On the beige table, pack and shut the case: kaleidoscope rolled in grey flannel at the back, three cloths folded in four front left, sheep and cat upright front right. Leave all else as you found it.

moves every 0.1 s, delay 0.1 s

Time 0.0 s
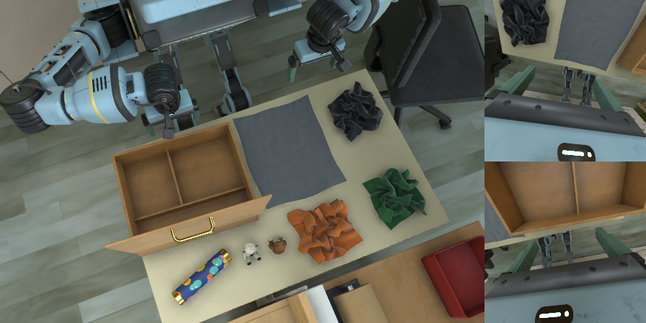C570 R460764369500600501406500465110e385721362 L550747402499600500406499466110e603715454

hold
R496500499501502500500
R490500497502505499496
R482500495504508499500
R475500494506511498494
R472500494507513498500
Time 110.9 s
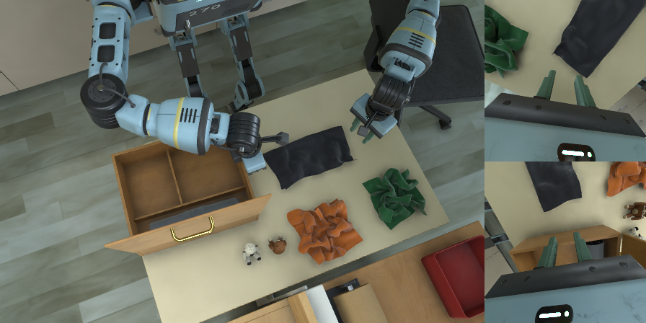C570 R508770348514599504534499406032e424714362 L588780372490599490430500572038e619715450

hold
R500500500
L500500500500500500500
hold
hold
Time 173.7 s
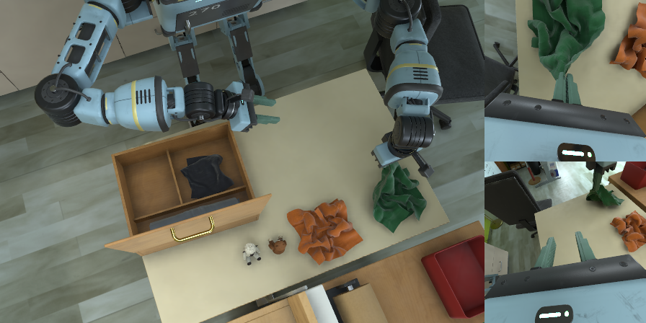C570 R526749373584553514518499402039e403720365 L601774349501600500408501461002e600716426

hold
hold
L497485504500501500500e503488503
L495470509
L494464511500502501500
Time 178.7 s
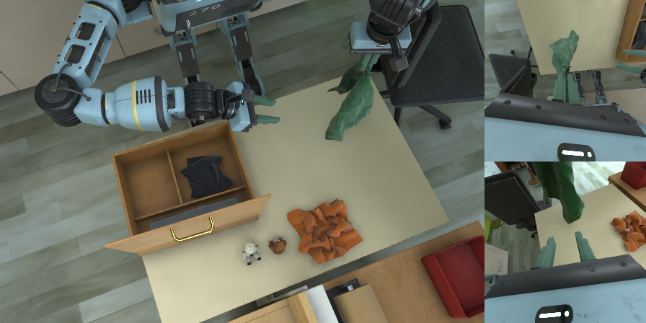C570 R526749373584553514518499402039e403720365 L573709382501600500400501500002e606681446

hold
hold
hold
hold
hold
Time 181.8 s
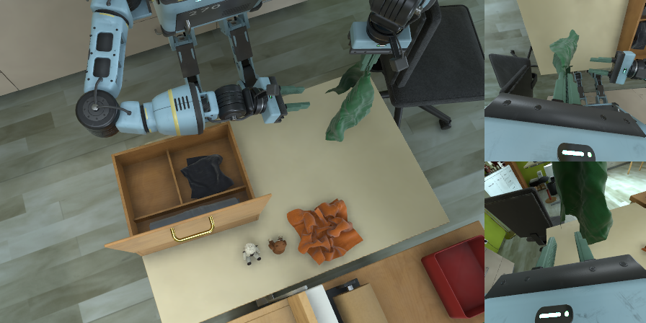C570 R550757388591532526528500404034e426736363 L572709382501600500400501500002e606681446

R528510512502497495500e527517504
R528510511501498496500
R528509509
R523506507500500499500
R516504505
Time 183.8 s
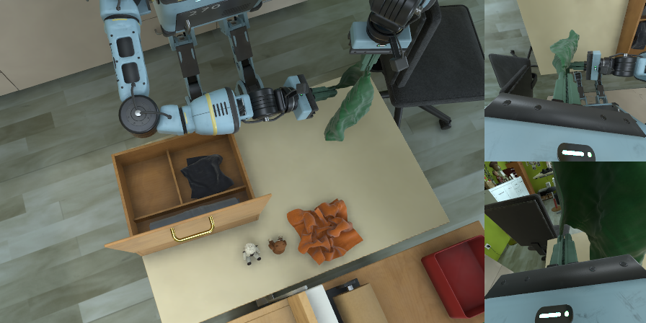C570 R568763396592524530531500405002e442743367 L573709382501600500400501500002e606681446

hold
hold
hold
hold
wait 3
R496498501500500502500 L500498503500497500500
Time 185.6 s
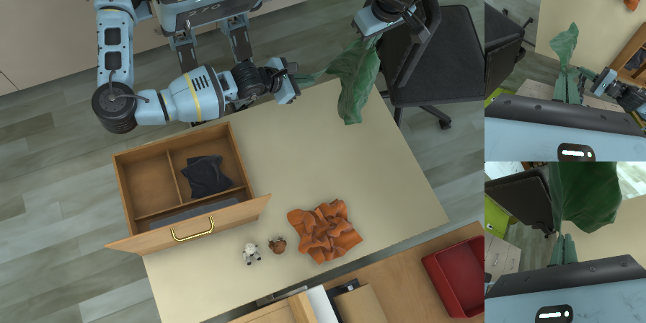C570 R549754400578554531534504406002e432719362 L574704396498600508413502450002e610678456

R480491506498498510500 L501503515503483500500
R480492505499498511500 L500503516502484500500
R481492505499499511500e496477502 L500504516502484500500
R482491506498499510500e497478502 L499506516503483500500e505498514
R482492506498498510500e499482503 L499507516503483500500
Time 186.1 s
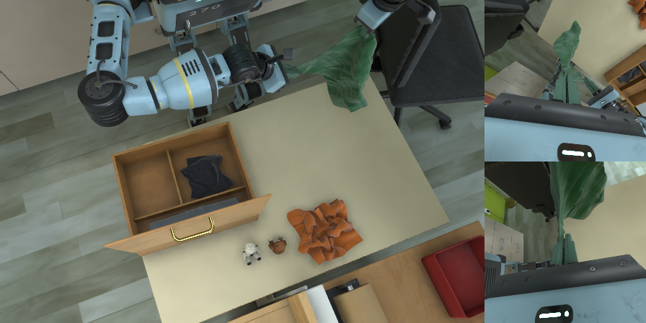C570 R539749403566569531535508407002e429708363 L574706405495599512433506426002e613678462

R482492505498498511500 L498507516502483500500
R482492505499499511500 L498508515502484500500
R483493506499499510500 L498510515503484500500
R484493505498499510500 L496511515503483500500e508509510
R484493506498498511500 L495512516503483500500e509513508
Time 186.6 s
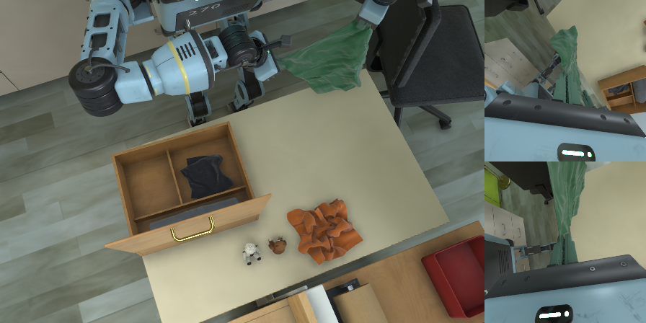C570 R529745406550581530536512407002e429699364 L573711413491599514460510409002e616680469

R484493506498498511500 L496513516502484500500e509513509
R485494506498499510500 L495513515502484500500e509512510
R486495506499499510500 L494514515503483500500e508513508
R486495506499499511500 L494516515503483500500e508513509
R487495506498499511500 L493516515503483500500e507511510
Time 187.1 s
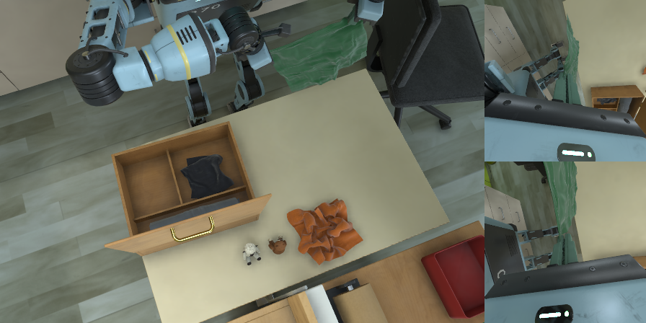C570 R520742409532590528535516408002e431692367 L570719422487598516491515401002e621687474

R487495507498498510500 L492517515502483500500e507513509
R487497507499498510500 L492518515502484500500e507513510
R488497506499499511500 L492518514503484500500
R489497506498499510500 L491518514503484500500
R491498505498499508500 L493515512502487500500
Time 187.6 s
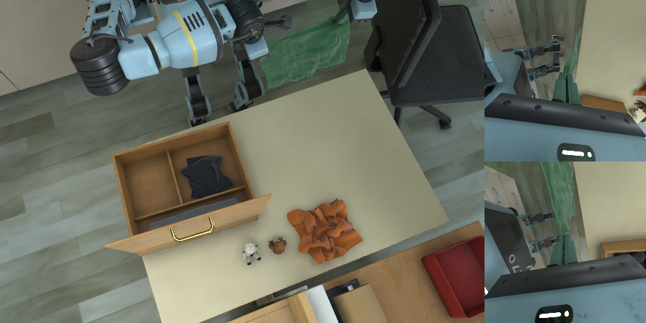C570 R513739413513596525534519408002e436686369 L565729430482597516522520405002e624693480

R494499504499499506500 L495511508501491500500
R497500502 L497506504501495500500
R499500500500500501500
hold
hold
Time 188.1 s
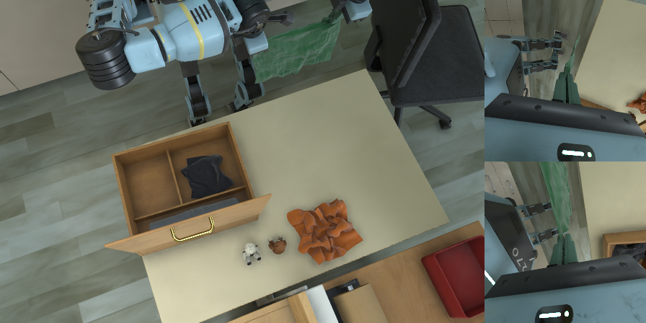C570 R511739414506597523534520408002e438685370 L563733433480597515534521408002e625694481

hold
hold
hold
hold
hold
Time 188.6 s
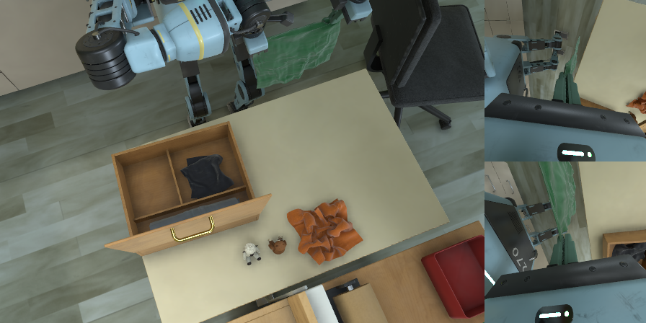C570 R511739414506597523534520408002e438685370 L563733433480597515533521408002e625694481

hold
hold
hold
hold
hold
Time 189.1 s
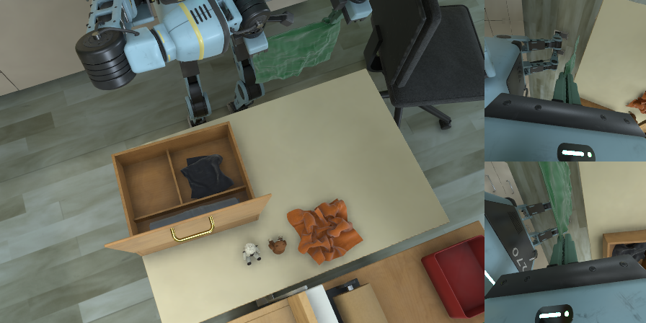C570 R511739414506597523534520408002e438685370 L563733433480597515533521408002e625694481

hold
hold
hold
hold
R496507499 L497507499
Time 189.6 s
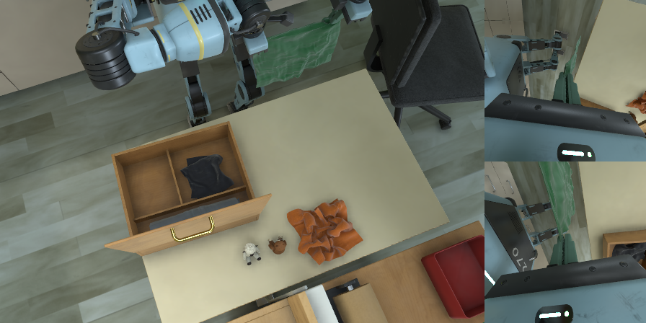C570 R511739414506597523534520408002e438685370 L563733433480597515533521408002e625694481

R493516497e493505497 L494516497
R491524494e491509495 L492524496
R490530493e490514493 L492530494
R491533490e490518492 L493534492
R494533486e492520492 L496534489
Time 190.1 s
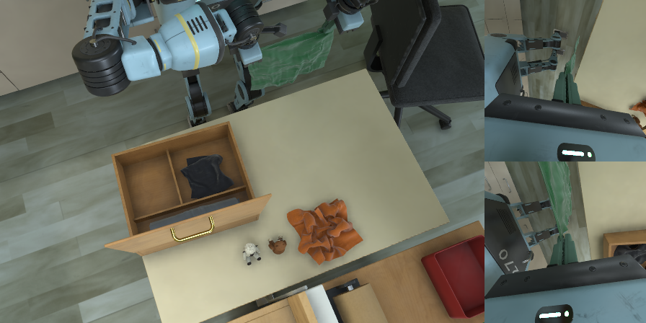C570 R507751411506597523534520408002e433691367 L560745430480597515533521408002e625698476

R499527482e495516494 L501527484
R504519478e498512496 L506520478
R509512472e501510497 L511514472
R512508467e502510497 L515510468
R513507465e505508498 L516508466
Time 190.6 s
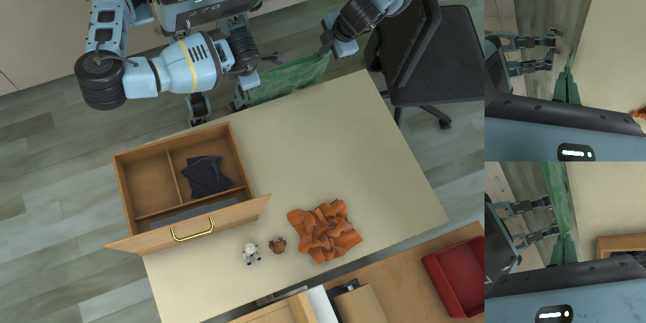C570 R509762400506597524534520408002e433699365 L562756419479597515533522408002e624700468

R514508464 L516509465499500498500
R514510466 L516512468
R513514469499500500500 L515514470499500499500
R513516471498500499500 L515517471498500499500
R513518471498500499500 L516519472498500498500e494505484
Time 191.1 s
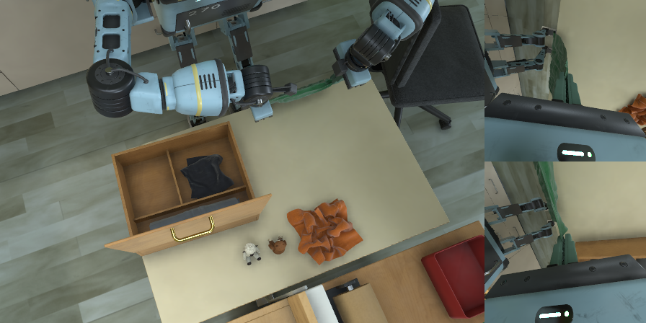C570 R517769382506597523534520408002e438705364 L570762401480597514533520408002e621703458

R514519471498500499500e513510500 L516520472498500498500e494505484
R513519471497500500500 L515520473498500498500e495507486
R513520471496500499500 L515522474497500498500e495508485
R513522472496500499500 L515523474496500498500
R513522473496500499500 L515523474496500498500
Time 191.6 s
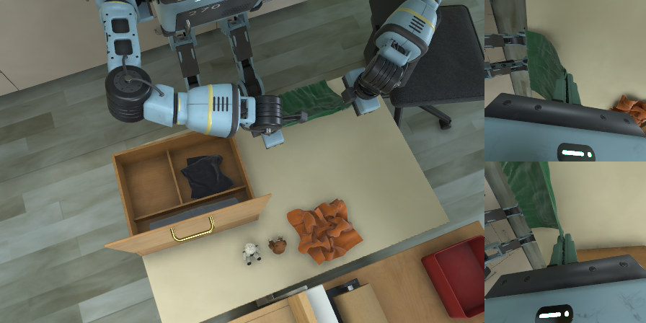C570 R524780367508598519534515407002e446712364 L577774386482598510533515407002e618708450

R513521473495501498500 L515522475496500498500
R513522472495501498500 L515523474496500498500
R513521472495500499500 L515522474495499497500
R514520471495500499500e520512506 L516521473494499497500
R514518470494500498500e517511507 L516519472494500497500
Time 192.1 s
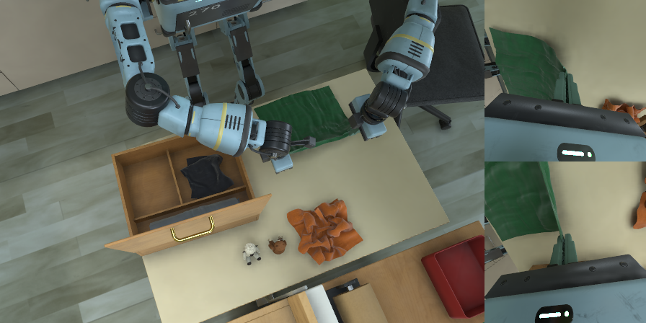C570 R531792353510599511535507406002e455721366 L584786372484599502534507406002e615715442

R514516469493500497500e518512507 L516518471494500497500
R513516469493500497500e519513508 L515517471494500497500
R510513474494500498500 L513514476495500497500
R508508481496501499500 L510509483496500498500
R504503489 L506504491
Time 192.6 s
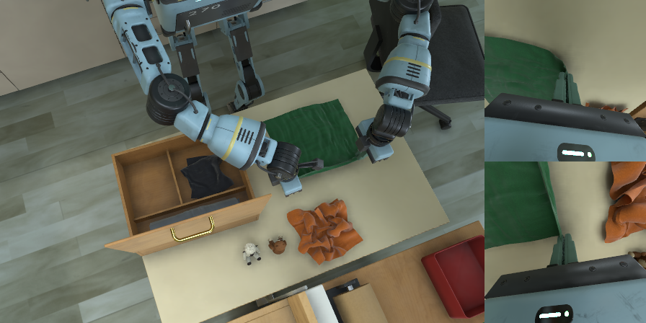C570 R538801338514599501535496406002e464727371 L591795358488599492534497406002e610720436

R501500496499500500500
hold
hold
R499494501 L502497502499499499500
R498489503499500500500 L501494504
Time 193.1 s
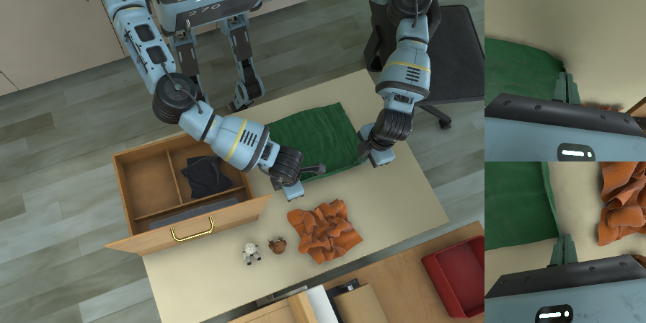C570 R539801337515599500535495406002e464727371 L592795357489599491534495406002e610720436

R497483506498500499500 L500490507499500499500
R496480509 L499487510499500499500
R496479510498501500500 L499486512498500499500e509487511
R496480512498501500500 L499486513
R496480514498500499500e487481495 L499486514498499499500
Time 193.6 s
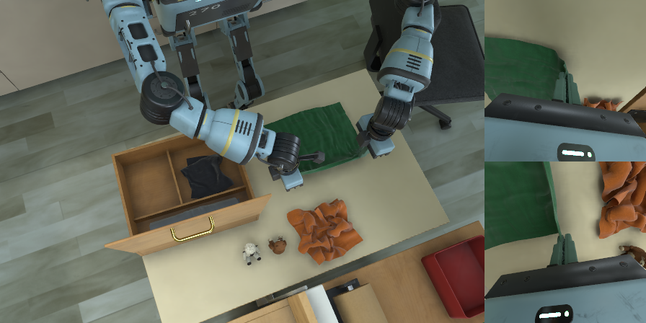C570 R537792342516599496534491406002e457720367 L590789362490599488533492406002e614715441

R496481514498500499500e487479497 L499485515498499499500
R495482516498500499500 L498484518498500499500
R495484518497500500500 L498485519498500499500
R495488519497500500500 L498488520498499499500
R495491519498500499500 L498491521498499499500
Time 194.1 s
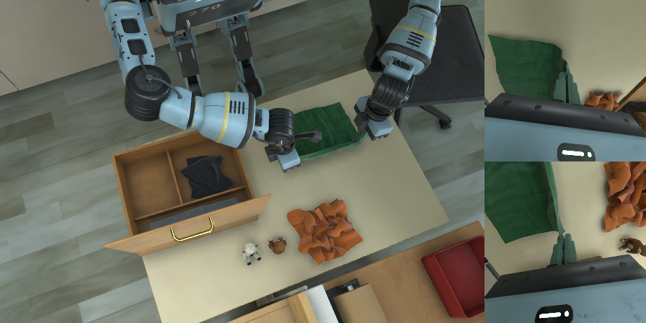C570 R535783352517598492535486407002e452711366 L588781371491598483534487407002e619710451

R495494520498501499500 L497494522498500499500
R495495521 L496496523499500499500
R494496522498500500500e495489500 L497498523499499499500e506496519
R494498522e496489501 L497499523499499499500e508496519
R494502521499500500500 L496502522499500499500e507500518
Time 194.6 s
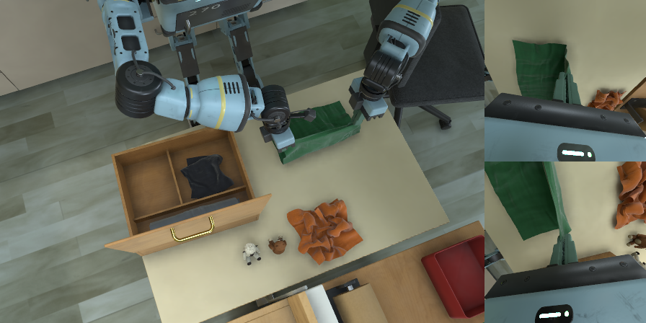C570 R532781363519598489534483408002e448706366 L585779383492598480534483407002e624709462

R494507520 L496507522e505503514
R495510519 L497512521e505503513
R495514518 L497515519
R495516517 L497516518
R496515515 L498516516501499500500
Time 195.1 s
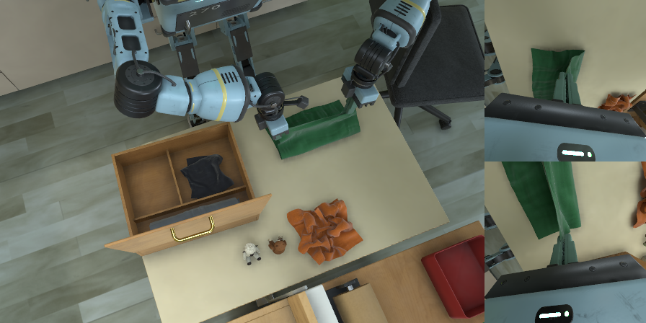C570 R529788374519598488534482408002e449707365 L582786394493598479533482407002e626711468

R496518514501500500500 L498519516
R496519512 L498520514501500500500
R496520510501500501500 L499520512502500500500
R497520509501501501500e506509501 L500520510
R498517506501501501500e505507501 L501518508501500500500
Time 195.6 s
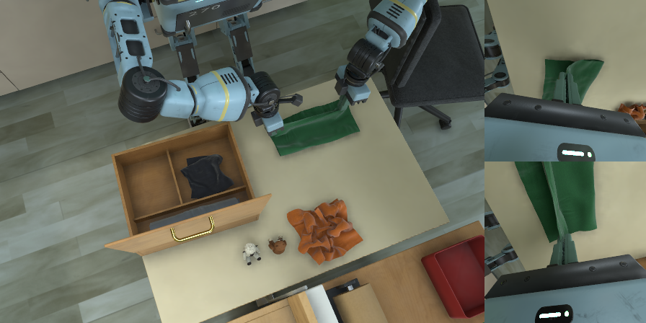C570 R527799381518598491534485407002e451713365 L580796401492598481534485407002e627716470

R499512503501500501500e502507500 L501513505501500500500
R499507501e501504500 L502508503
hold
hold
hold
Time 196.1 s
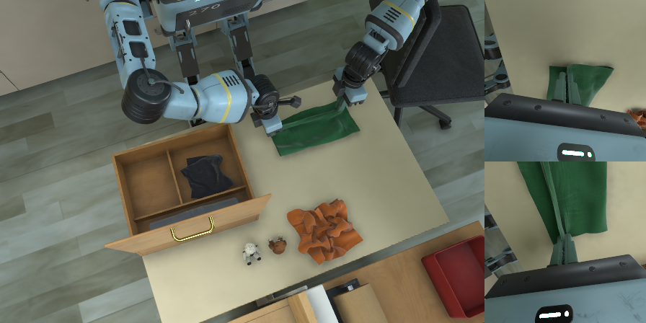C570 R527802382518598492534486407002e451715366 L580800402491598482533486407002e627717470

L502500500
R499500500500500500512 L502500500500499499512
L502500501
R499500502500501500523 L501500503500499500523
R499498505 L499498505500500500500
R499497506500500500506 L498497506500500500506
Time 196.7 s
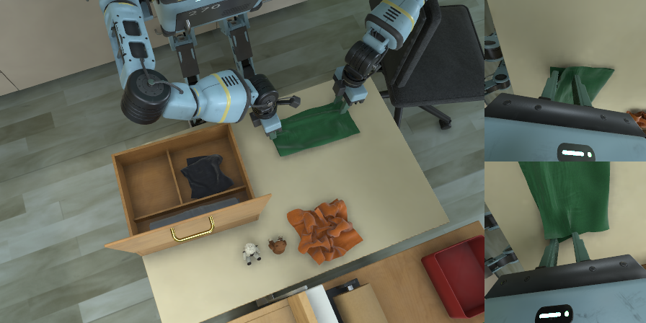C570 R527802383518598492534486407029e451715365 L580800403492598482534486407029e627717471

R499495506 L497495506
R498492506 L498492506
R498487505 L498487505
R499481504 L498481503
R499474503 L499474501
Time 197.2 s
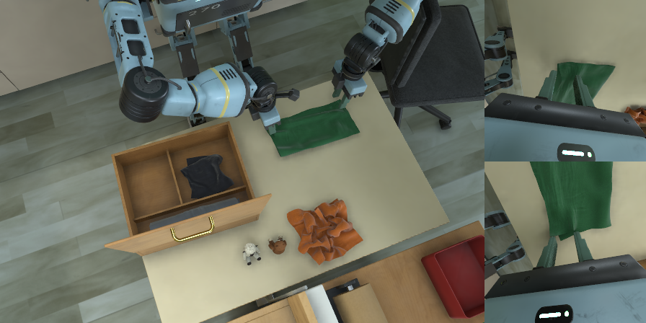C570 R526796386518598492534486407034e450711365 L579794406492598482534486407034e628716474

R499475501 L500475500
R500485500e498489501 L500486500
Re501495501 L500497500
Le500496499
hold
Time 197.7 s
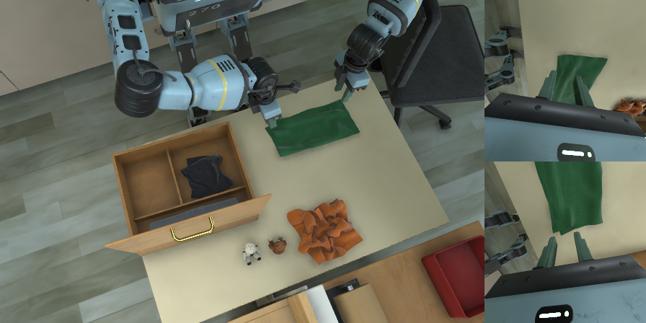C570 R526789386518598492534486407034e449707366 L579787406492598482534486407034e628713476

hold
hold
R499494499500498501500 L500499499501503499500
R497486498500496501500 L499496497501507499503
R495478497500494501500 L498494495501511499500
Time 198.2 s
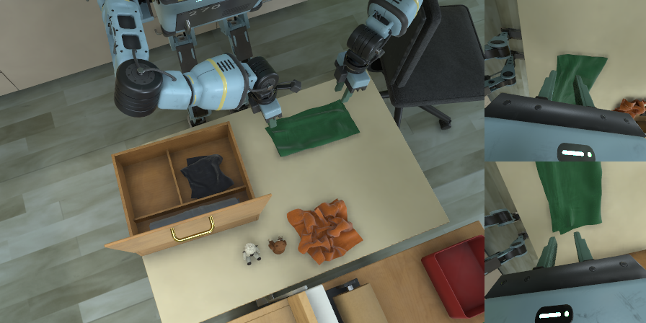C570 R525786385518598492537486408034e448705366 L579786406492598483529486405037e628712475

R493474497499492502503 L497493494501514498500
R492475496500491502500 L496493493501515498500
R491480496500491502500e489488501 L495494493501515498503
R489484494500491502500e489490501 L493496493501515498500
R488487493500491502504e486492500 L491497492501515498500
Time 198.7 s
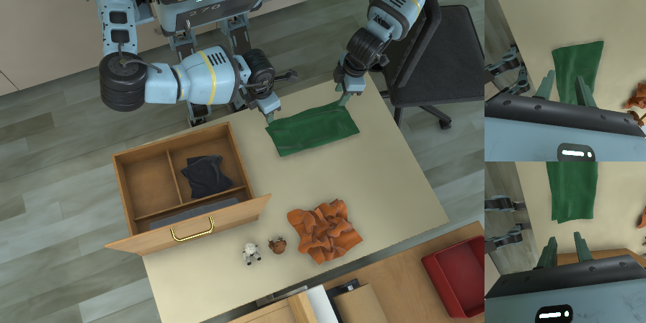C570 R520774383515599494552487415037e441698366 L576783402491599487501487401040e626710469

R486489493500491502500 L489497491501515498500
R485489492500490502500 L488497491501515498503
R483491491500490502500 L486498491501515498500
R482491491500490502500 L485498490501515498500e491494478
R482493491500491502500 L484498489501515498500e489493477
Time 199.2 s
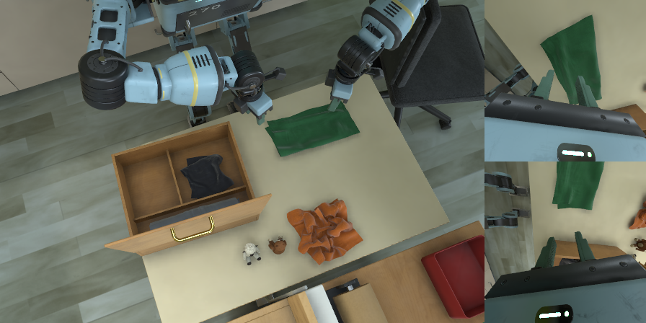C570 R512768378513599497567489427038e432696365 L569782397492599492472490404043e622708458

R481493490500491503503 L483498489501515498503
R481495490500490503500 L482499490501515498500
R481496490499490502500 L482500489501515498500
R481497490500490502500 L482500489501515498500
R481497490500490502500 L481500490501515498503
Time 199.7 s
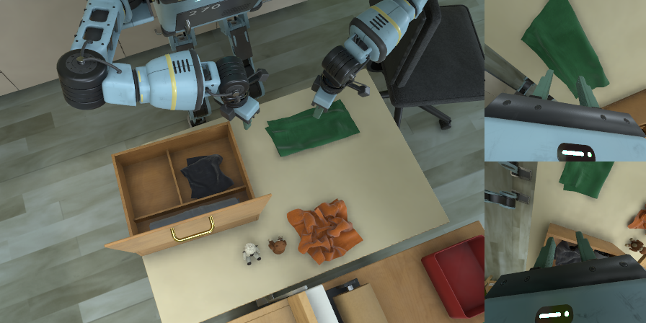C570 R501765373509600498580492441041e421697365 L559781391495600496446494416046e615706445

R481498490500489502500e483500502 L480501489501515498500
R480498490500489503503e483497503 L479503488501515498500
R480498490500489503500 L478505488501515498500
R481498490499489502500 L477506489501515498504e479499477
R481499490499489502500 L477506488500515498500
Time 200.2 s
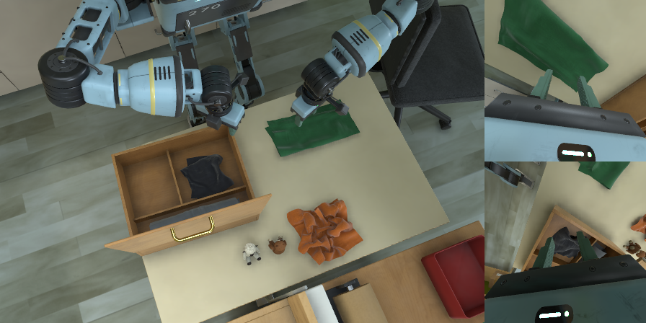C570 R491764367505600499591495459044e412697367 L547783384498600499424498436053e605706433

R482499490500489503500 L477507488500515498500
R485499491500489503500 L476511489501515498500
R486500492500489502500 L476516489501514498500
R488500494500490502503 L479524490501512498500
R491500495500492502500 L484530492500510498500
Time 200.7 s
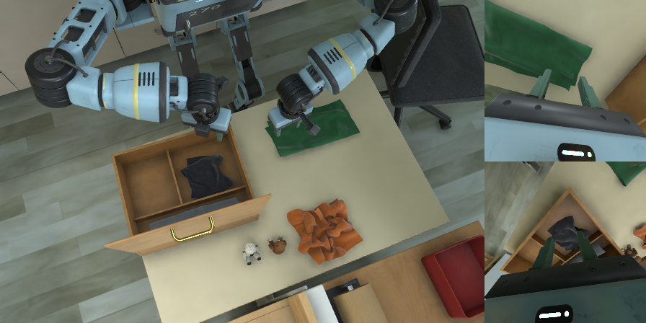C570 R482764362501600500598499479047e406699368 L535791378502600501409502458053e593711421

R496500497 L492528496500506499500e488515491
R498500499500499501500 L498522499e494510496
L500515501e497507498
L500509501
L500506500
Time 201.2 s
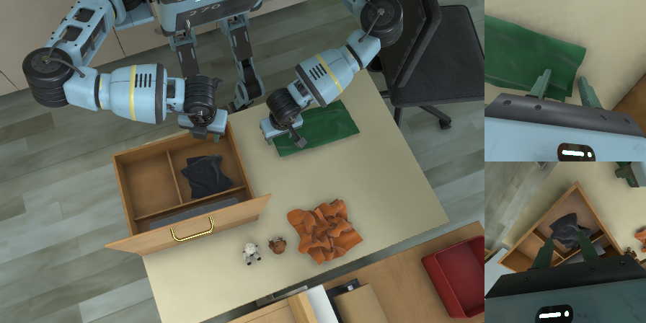C570 R481764362500600500598500483047e405699368 L532802377503600501407503463053e589717418

L500503499
L500502500
hold
R500500499 L500502500500500500500
hold
L500502500500500500496
L502502501
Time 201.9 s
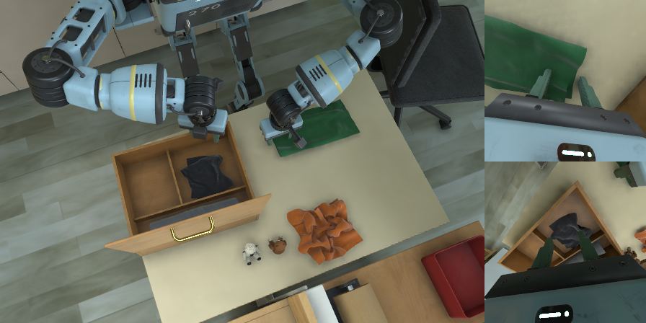C570 R481764362500600500598500483047e405699368 L532802377502600501407502463049e589718418

L503502501500500499493
L505501502
L506501502500500499492
L505501502
L504501501501500499494
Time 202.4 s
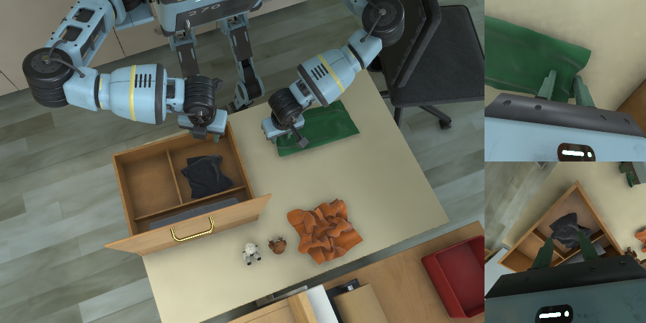C570 R481764362500600500598500482047e405699368 L534802378502600500407502463035e591718419

L504501501
L504501501500500500494
L505501502
L504501502500500500494
L503501501
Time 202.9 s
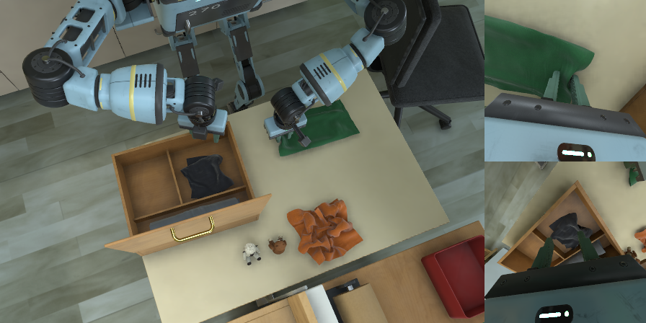C570 R481764362500600500598500482047e405699368 L536802379502600501407503463017e592717420

L503501501500500500494
L504501501
L504501502500500500496
L503501502
L503501501
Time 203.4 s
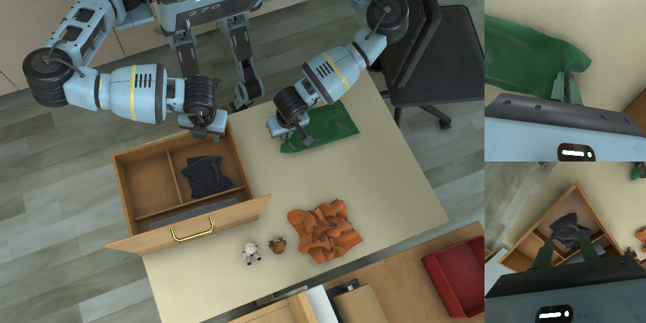C570 R481764362500600500598500482047e405699368 L537802379502600501407503463006e593717421

L503501501
hold
hold
L501501500
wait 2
L501496500500500501500
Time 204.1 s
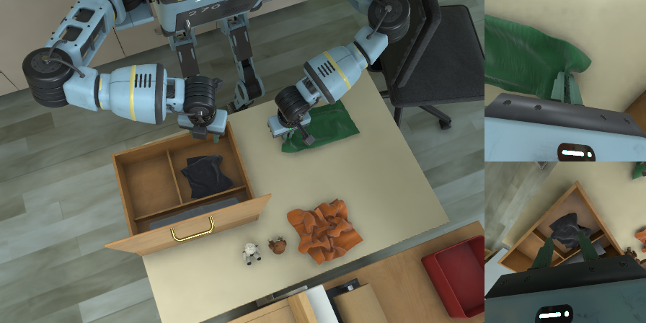C570 R481764362500600500598500482047e405699368 L538802379502600501407503463006e594717421

L501489501499501503500
L501481501498502505495
L503477501498502506500e513487511
L507476502498501507500
L510477504497500509500
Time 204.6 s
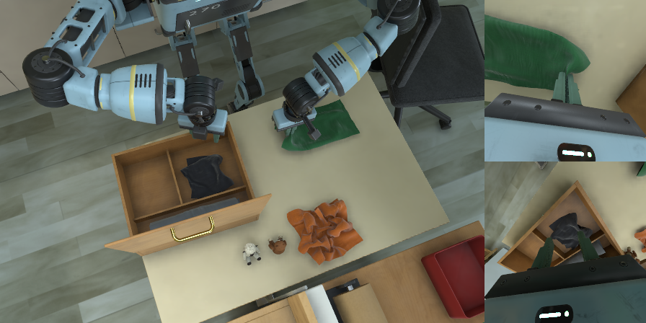C570 R481764362500600500598500482047e405699368 L540792380493600497406493466003e601712427

L513480505497500510500
L516483506497500509500
L517484506497500509500
L519486506497500510500
L520490507497500510500
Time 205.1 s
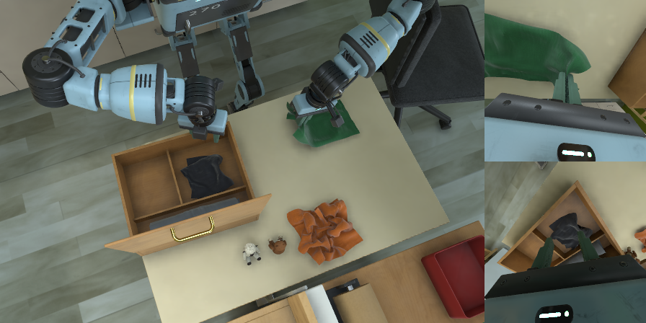C570 R481764362500600500598500482047e405699368 L549782383475596491409474467003e615712443

L522494507497500509500
L522499507497500508500
L522503508498500507500
L522505508498500507500e513507528
L522507507498500507500e511507526
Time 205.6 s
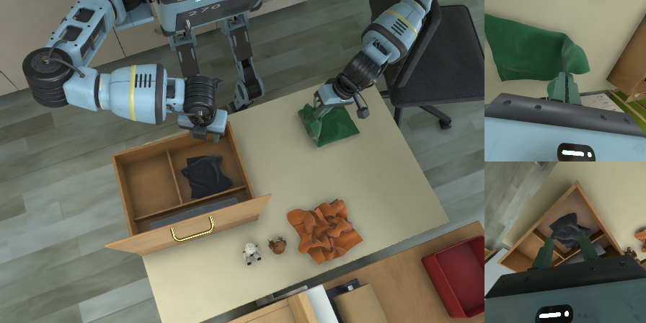C570 R481764362500600500598500482047e405699368 L561782388461591486415459469003e624717459

L521510507498500506500e509510524
L519512507498500505500e507510521
L519514507498500505500e505509518
L518518507499500505500
L517518506499500505500
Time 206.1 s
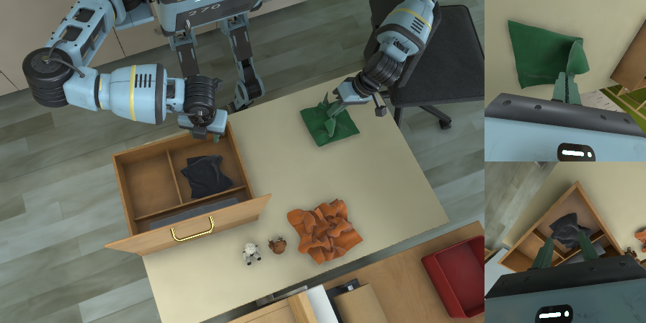C570 R481764362500600500598500482047e405699368 L572789391452586482419449471003e627722470

L516517505498500505500
L513514505498500504500
L509510504499500503500
L505505502
L501501500
